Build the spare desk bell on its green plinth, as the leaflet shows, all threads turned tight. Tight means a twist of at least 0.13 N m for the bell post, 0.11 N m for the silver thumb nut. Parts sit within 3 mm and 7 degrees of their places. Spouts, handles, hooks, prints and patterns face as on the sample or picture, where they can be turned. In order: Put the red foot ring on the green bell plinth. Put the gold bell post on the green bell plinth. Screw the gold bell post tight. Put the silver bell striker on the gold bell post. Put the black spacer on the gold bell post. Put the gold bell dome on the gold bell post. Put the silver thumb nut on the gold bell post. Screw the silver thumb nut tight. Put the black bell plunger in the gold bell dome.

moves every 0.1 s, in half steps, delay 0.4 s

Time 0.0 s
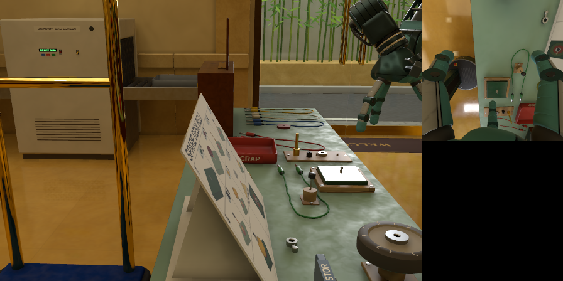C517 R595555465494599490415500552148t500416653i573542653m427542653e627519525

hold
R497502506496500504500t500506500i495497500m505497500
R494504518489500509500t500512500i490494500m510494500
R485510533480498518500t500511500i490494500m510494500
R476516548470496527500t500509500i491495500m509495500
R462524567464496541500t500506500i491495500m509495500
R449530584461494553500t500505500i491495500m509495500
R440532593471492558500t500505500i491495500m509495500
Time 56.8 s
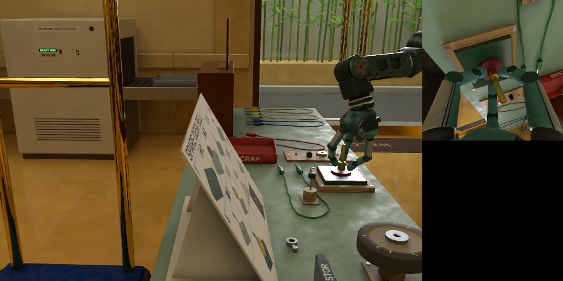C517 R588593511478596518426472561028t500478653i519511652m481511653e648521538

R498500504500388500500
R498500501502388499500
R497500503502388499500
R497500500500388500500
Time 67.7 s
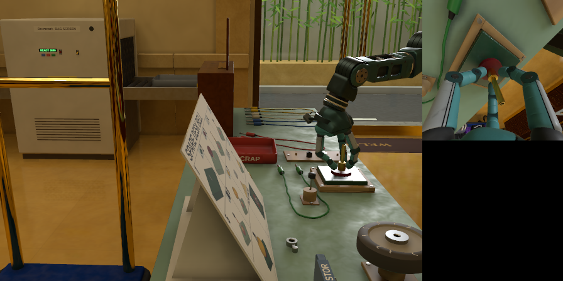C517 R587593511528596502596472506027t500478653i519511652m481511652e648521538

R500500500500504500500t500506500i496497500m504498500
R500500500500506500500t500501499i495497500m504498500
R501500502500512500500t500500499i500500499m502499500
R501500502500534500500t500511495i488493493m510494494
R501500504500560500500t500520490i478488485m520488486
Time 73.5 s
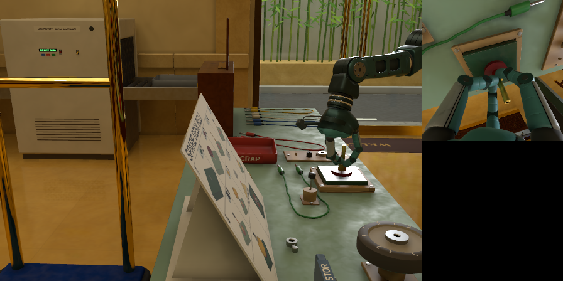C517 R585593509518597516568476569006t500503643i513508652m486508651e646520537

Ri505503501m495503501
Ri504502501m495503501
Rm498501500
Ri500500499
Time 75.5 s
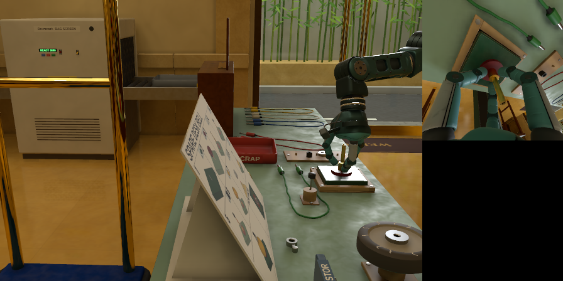C517 R588593511500596527499473596025t500479653i518510653m482510652e647521538

R500500503
hold
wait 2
Rt500506500i495497500m504498500
hold
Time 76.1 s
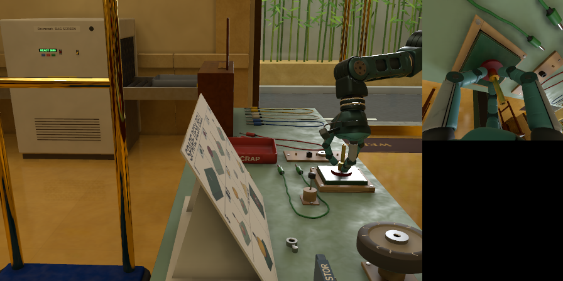C517 R588593511500596527499473596025t500479653i518510653m482510652e647521538

Rt500506500i495497500m504498500
Rt500506500i499499500m499500500
R500502500500502500500t500505497i493496496m506497497
R500502500500504500500t500512493i483490490m516491491
R500500503500508500500t500518489i475486483m525486484
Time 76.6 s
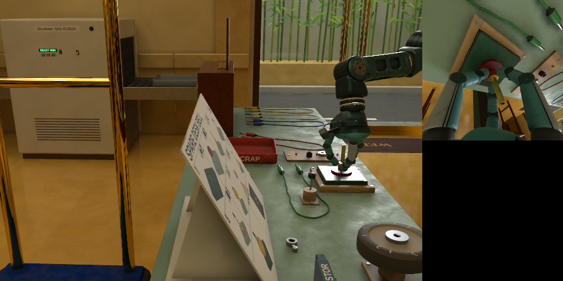C517 R588593511500596527499473596018t500484653i515509653m484509653e647521538

R498500501500518500500t500519489i474485482m525486483
R498500501500536500500
R498498501500552500500t500518490
R497498503500562500500
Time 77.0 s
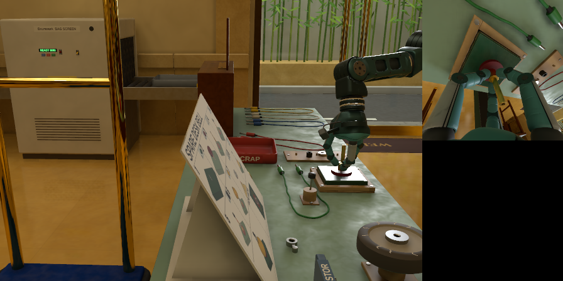C517 R588594511501596527501473596015t500487652i514508653m485509652e647521538

R495498504501564502500m524487484
R497496505501564502500
R499496506501560502500t500515491m524487484
R501496504500538500500
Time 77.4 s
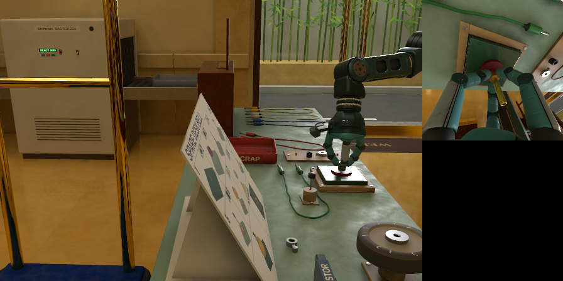C517 R588594511509596526529473592013t500488651i514508653m486508651e647521538

R503496500502516499500t500514492i475487483m526486483
Ri475487482m528486481
R504496502i474487482m528486481
R503498500500500500500t500512493i474487482m528486481
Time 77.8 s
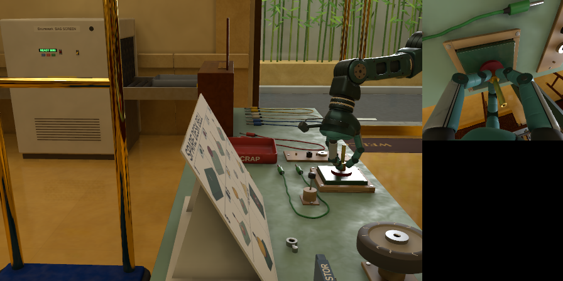C517 R587594511519596519566473570012t500489650i513507652m484509652e647521538

Ri474488482m527486482
R504496502i474488482m528486481
Ri473488482m528487482
Rt500510495i477490485m524489485
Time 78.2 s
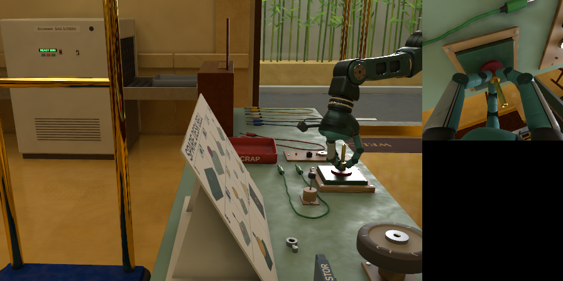C517 R587594511519596519567473569012t500490650i513508652m484509652e647521538

Rt500504498i490496495m511495495
R505496503t500499500i500500501m500500501
R505496503t500499500i501500500m499500500
Rt500499499i501500499m499501499
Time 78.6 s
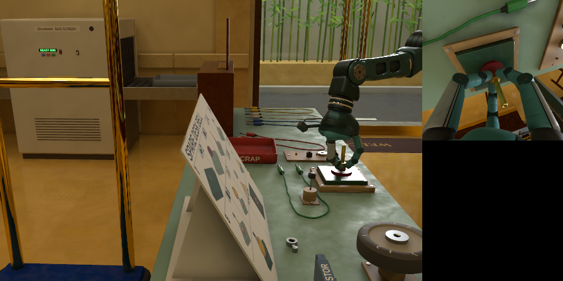C517 R587594511519596519567473569012t500491650i513508652m484509652e647520538

Rt500499499i501501499m498501499
Rt500498499i502501499m497502499
Rm498501500
Rm501500500
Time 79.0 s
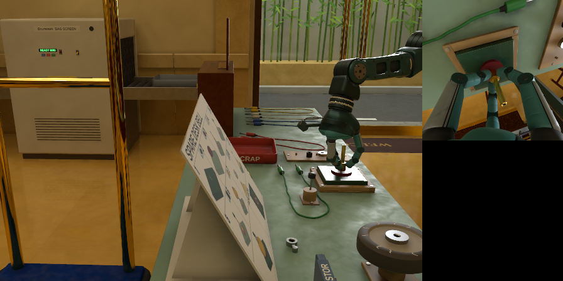C517 R587594511519596519567473569017t500487651i516509653m483510653e647521538

hold
hold
Rt500501500
hold
hold
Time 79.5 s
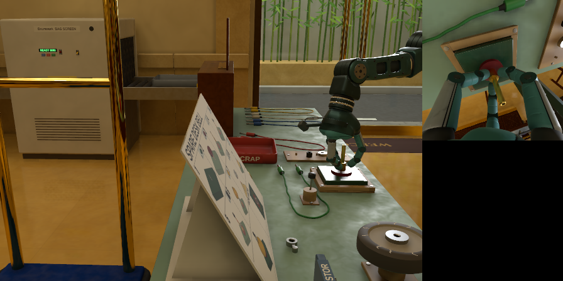C517 R587594511520596519567472569021t500485650i517510652m481511652e647521538

hold
R501484502t500498500i501501500m499501500
R501468502t500493501i503502500m497502500
R501448502t500491502
R502430499t500494501
R502424499t500498501
R500430500
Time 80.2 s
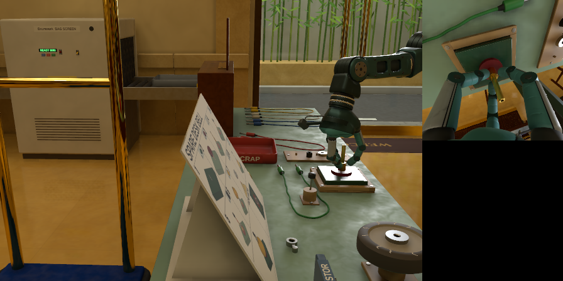C517 R587590511519596519567473569024t500482651i519511652m481511652e648522538

R500448500
R500468500t500499500
R500484500
hold
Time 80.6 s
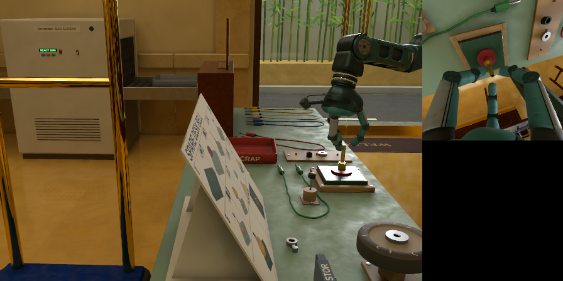C517 R587575511519596519567473569031t500477652i520512652m479512652e648522538

hold
hold
hold
hold
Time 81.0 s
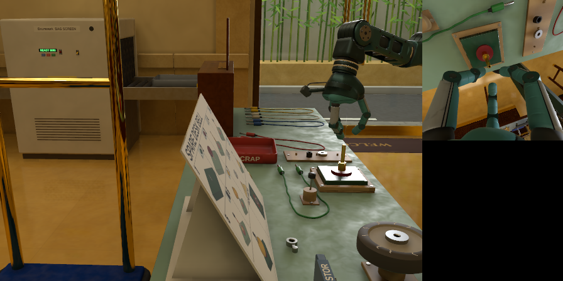C517 R587571511519596519567473569031t500476652i521512652m479512652e648522538

R499500498
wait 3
B503500502
B513500508
B528500516
B542501524
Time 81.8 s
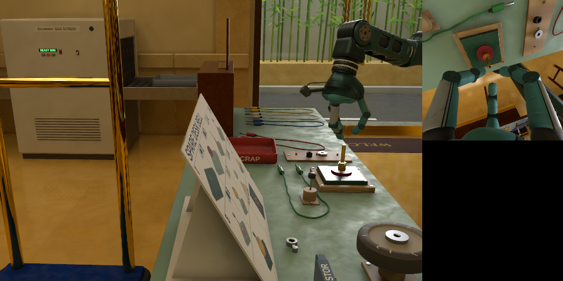C517 R587571511519596519567472569031t500476652i521512652m479512652e648521538

R492508486 B552501530
B558502533
B560502534
B559502533
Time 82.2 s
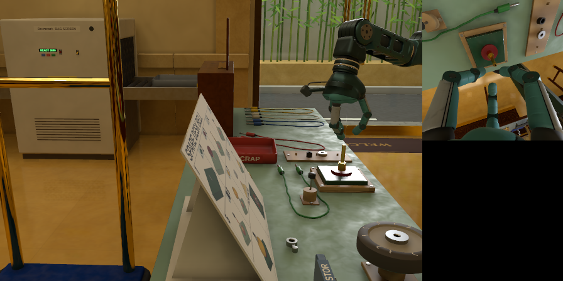C517 R586570505519596519566473570031t500476652i521512652m479512652e645521532

B553501529
B544501524
B532501519
B519500511
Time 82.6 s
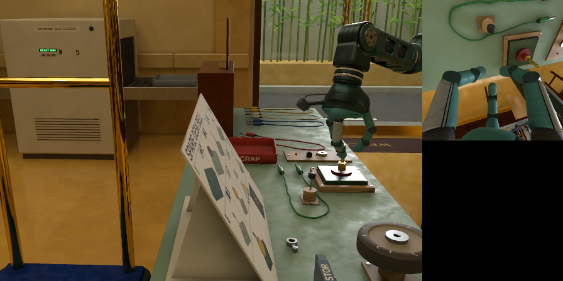C517 R577571472517596522558472576031t500476652i521512652m479512652e634521507

R504496507 B509500503
B511500499
B524500499
B539500499
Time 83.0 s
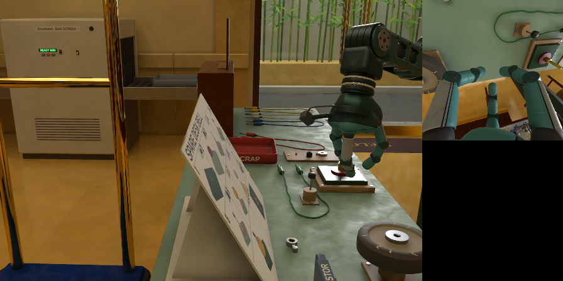C517 R572571446516596523552472581031t500476652i521512652m479512652e627521485

B550500500
B557500500
B561500500
B560500500
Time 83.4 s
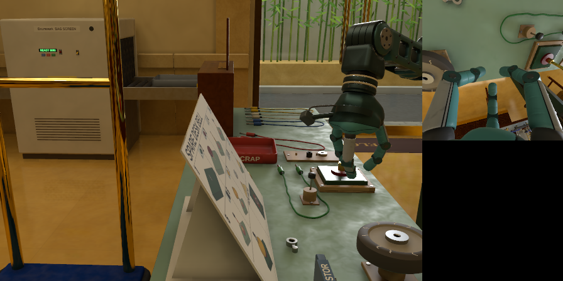C517 R571570443515596522552473581031t500476652i521512652m479512652e623521479

B555500500
B547500500
R502498504 B536500500
B522500500
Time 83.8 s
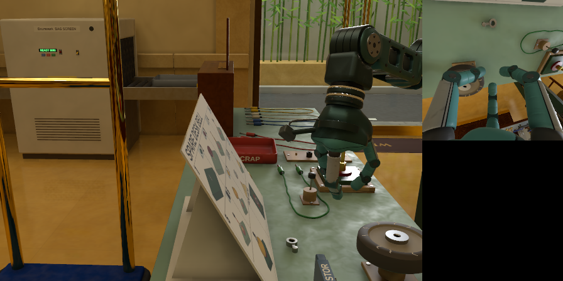C517 R555572417515596523552472581031t500476652i521512652m479512652e607521454

B509500500
hold
hold
hold
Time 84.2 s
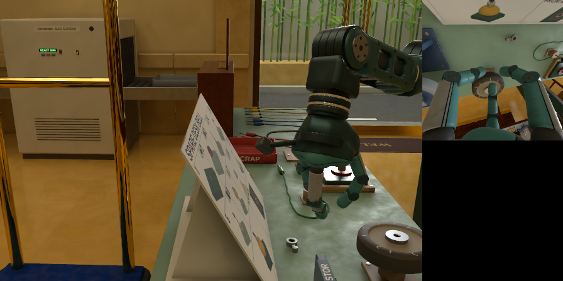C517 R546571403515596523552472581031t500476652i521512652m479512652e600521442

hold
hold
hold
hold
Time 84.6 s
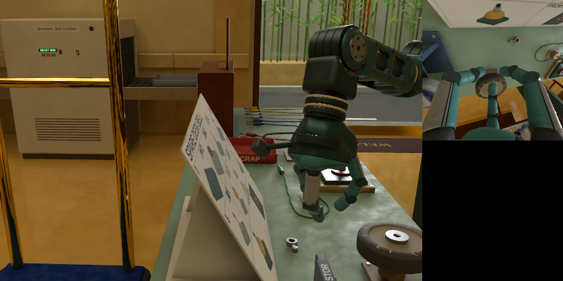C517 R545571402515596523552473581031t500476652i521512652m479512652e598521440

hold
R503498505497494506500
R500500504491488514500
R500502509483480524500
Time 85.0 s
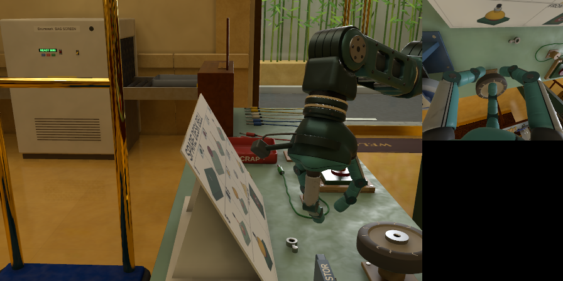C517 R545571401515596523552472581031t500476652i521512652m479512652e599521440

R498502514477472534500
R502504521470462545500
R502502526464452555500
R500504530469444561500
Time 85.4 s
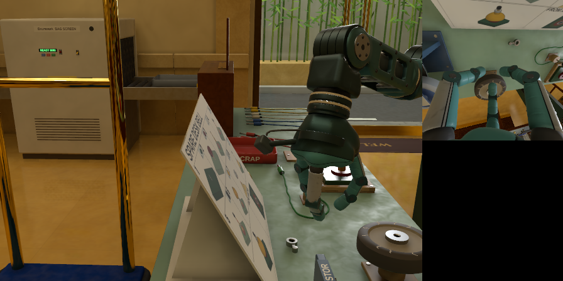C517 R545571402507598519549480585031t500476652i521512652m479512652e603528444

R498506530478438566500
R495510530496434570500
R493514529515430571500
R491514530530430570500
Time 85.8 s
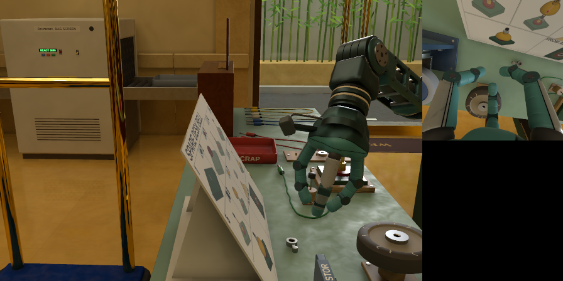C517 R544571406469595492520514597031t500476652i521512652m479512652e621544460

R491514530540432567500
R492512527553438562500
R492512527566442558500
R492512524573444552500
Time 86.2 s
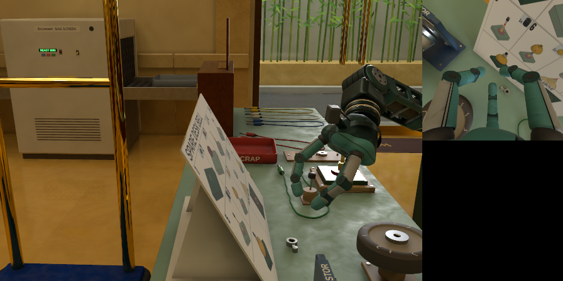C517 R542573412437571469464509593031t500476652i521512652m479512652e632549470

R492512523575444544500
R491514521579446535500
R492518520585446528500
R492520520585444521500
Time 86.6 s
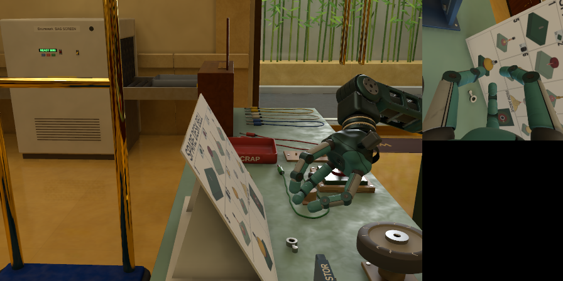C517 R540575417425555462436459565031t500476652i521512652m479512652e633549471

R491520518584442514500
R492522515581438503500
R492524511579436492500
R491524509575434479500
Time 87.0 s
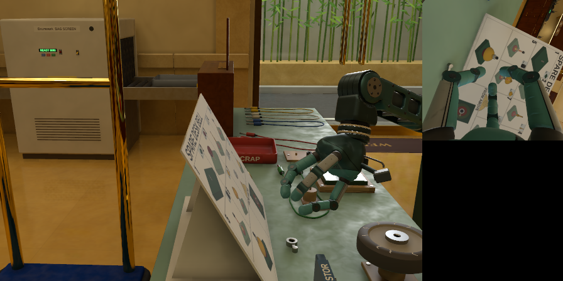C517 R538578422426556462440420500031t500476652i521512652m479512652e629548468

R492526506568434466500
R493524504555440458500
R494524501543448453500
R494520501533458456500
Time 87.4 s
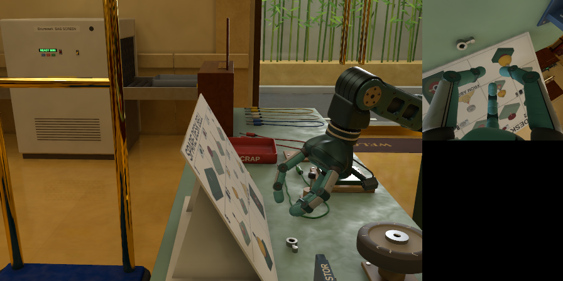C517 R537584426440574470460440431031t500476652i521512652m479512652e621544461

R496516500528468463500
R498512501520478474500
R503508501511486483500
R505504502505492493500
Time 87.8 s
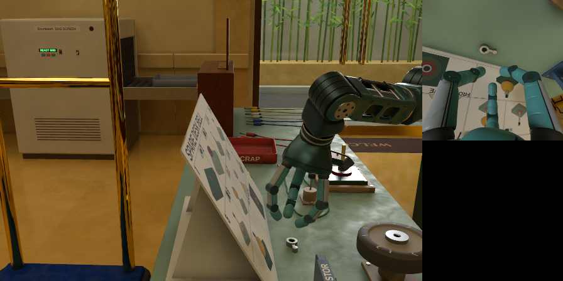C517 R536590427476596486488483402031t500476652i521512652m479512652e605532451

R503502501
R503502501500500500500
hold
hold
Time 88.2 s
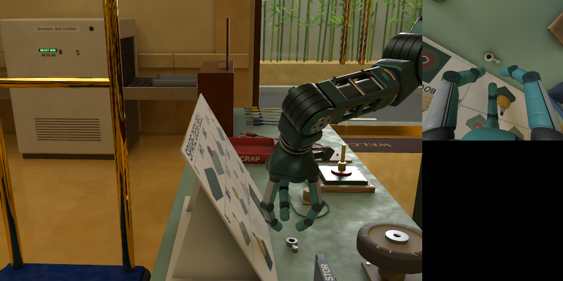C517 R536592428500600499506499400031t500476652i521512652m479512652e592516442

R502506504500494500500
R505514509500486500500
R510524515500474500500
R514532522500464500500
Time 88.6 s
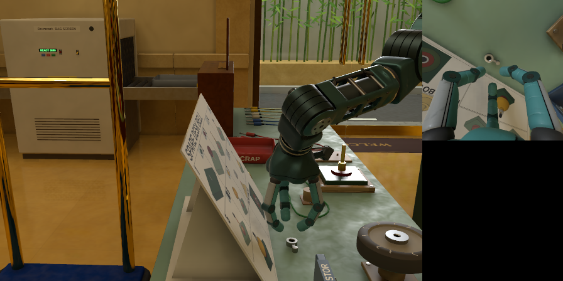C517 R537592428500600500507500400031t500476652i521512652m479512652e592516442

R513538520502468499500
R509538513500478500500
R503532505500490500500
R501526502
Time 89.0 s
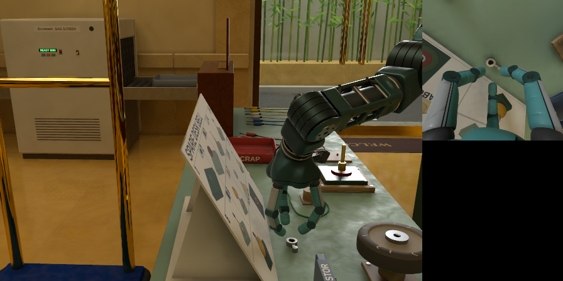C517 R538597431500600500524500403031t500476652i521512652m479512652e598525446

R499512498
hold
hold
Rt500504500i497498500m503498500
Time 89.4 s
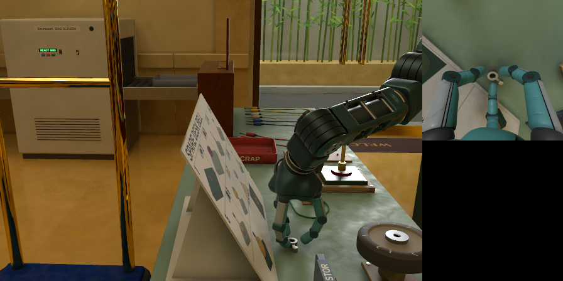C517 R540604433501600500534500406031t500476652i521512652m479512652e600527448

Ri496498500
Rt500504500m504498500
Rt500504500i496498500m504498500
Rt500504500i496498500
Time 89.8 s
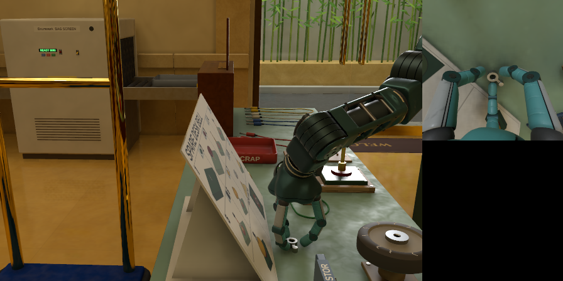C517 R540604432500600500534500406030t500477652i520512652m480512652e600526447

Rt500504500i496498500m504498500
Rt500499500i500500501m501499500
Rt500502499i496498498m504498498
Rt500506497i492495496m508496496
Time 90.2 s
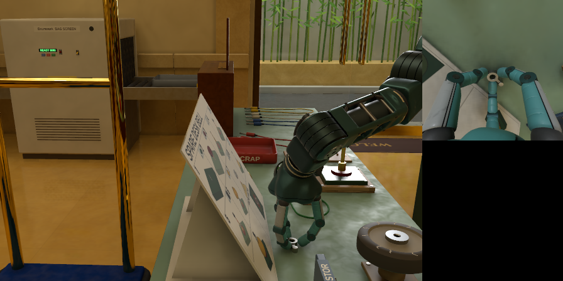C517 R540604432500600500534500406021t500481652i516509652m484509652e600526447

Rt500509496i489494494m510494494
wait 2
R500486500499500503500
R500474500497504506500m509495496
R501474502487514518500
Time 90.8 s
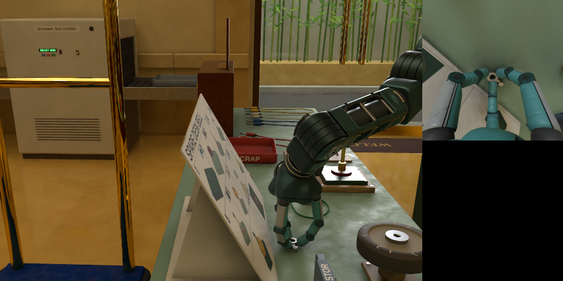C517 R540605432500600500534500406017t500483652i514508652m485508652e600526447

R504480503479524534500
R507482505471534547500
R508480503464540555500
R507478501457546552500
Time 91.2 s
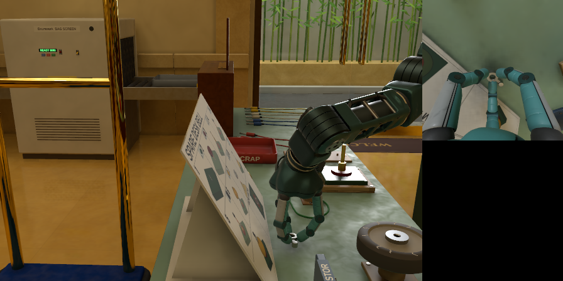C517 R539601432496600498531499405017t500483652i514508652m485508652e602529449

R504476500451550544500
R501476502445552533500
R501476502441552524500
R500476500436552516500
